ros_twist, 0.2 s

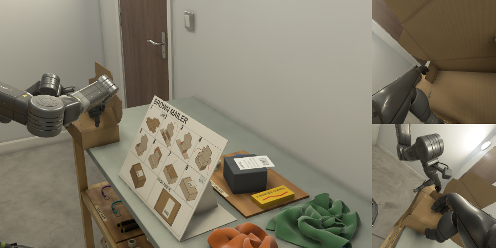R 459 -118 943, 1 24 -97, 5 97 24, 49, tips 15 14 125, 21 78 125, 4 79 126, -12 80 121, -27 82 110. L 439 62 876, 10 -3 -99, -72 -69 -5, 96, tips 15 35 107, 21 -130 107, 4 -129 109, -13 -130 105, -30 -124 85. Base. Camera 50 -1635 1571, 43 81 -39, 88 -47 -1

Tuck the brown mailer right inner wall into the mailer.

right_twist: {linear: {x: 0.068, y: 0.029, z: -0.058}, angular: {x: 0.47, y: 0.00, z: 0.21}}
right_gripper: {position: 0.051}
right_thumb: {thumb_x: 0.000, thumb_y: 0.000, thumb_z: 0.000}
right_index: {index_x: 0.000, index_y: 0.000, index_z: 0.000}
right_middle: {middle_x: 0.000, middle_y: 0.000, middle_z: 0.000}
right_ring: {ring_x: 0.000, ring_y: 0.000, ring_z: 0.000}
right_little: {little_x: 0.000, little_y: 0.000, little_z: 0.000}
left_twist: {linear: {x: -0.002, y: 0.000, z: 0.001}, angular: {x: 0.00, y: 0.00, z: 0.00}}
left_gripper: {position: 0.096}
left_thumb: {thumb_x: 0.000, thumb_y: 0.000, thumb_z: 0.000}
left_index: {index_x: 0.000, index_y: 0.000, index_z: 0.000}
left_middle: {middle_x: 0.000, middle_y: 0.000, middle_z: 0.000}
left_ring: {ring_x: 0.000, ring_y: 0.000, ring_z: 0.000}
left_little: {little_x: 0.000, little_y: 0.000, little_z: 0.000}
cmd_vel: {linear: {x: 0.000, y: 0.000}, angular: {z: 0.00}}
